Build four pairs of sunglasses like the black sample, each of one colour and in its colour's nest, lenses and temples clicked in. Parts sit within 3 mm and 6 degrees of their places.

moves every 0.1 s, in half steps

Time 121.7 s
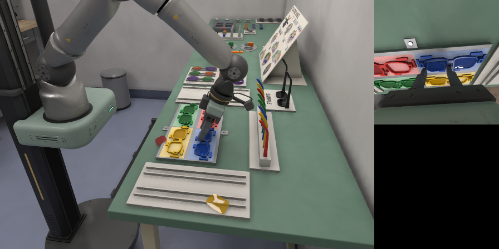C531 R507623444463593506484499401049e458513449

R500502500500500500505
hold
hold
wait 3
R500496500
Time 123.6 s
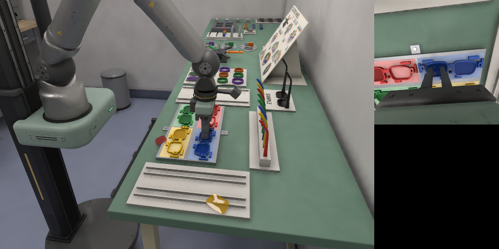C531 R510625443500600500482500402018e447502451

R498524501
R498528501
R498530501
R500530500
hold
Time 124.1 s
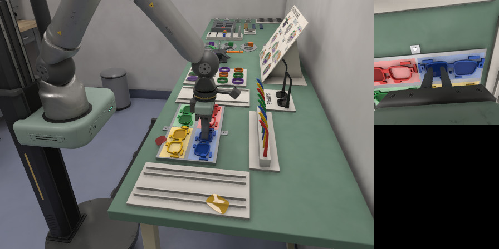C531 R510625443501600500482500402018e447502451

hold
R500516500
R499500498
R500476487502502499500
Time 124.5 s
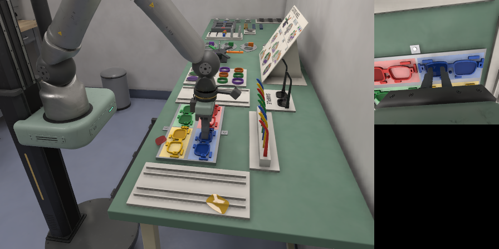C531 R510624443500600500482500402018e447502451

R502454471504506498521
R502464446505510496500
R504488423506514495500
R506498404509516496500
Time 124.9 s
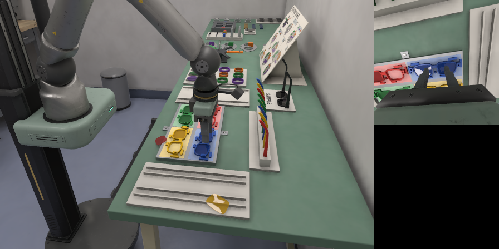C531 R511618431503600503475504403039e443501446

R505500396511518495500
R504500395510520493500
R504502395510520493500
R504502395511520495500
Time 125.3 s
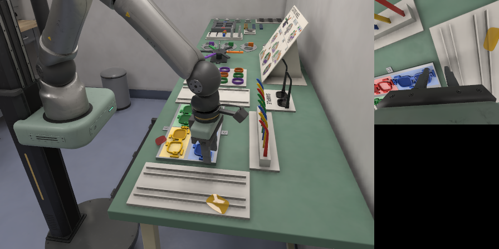C531 R512618408508599511461513409039e441506433

R506500394511520495500
R507500396509518496500
R507500396510518498500
R506500403512518497500
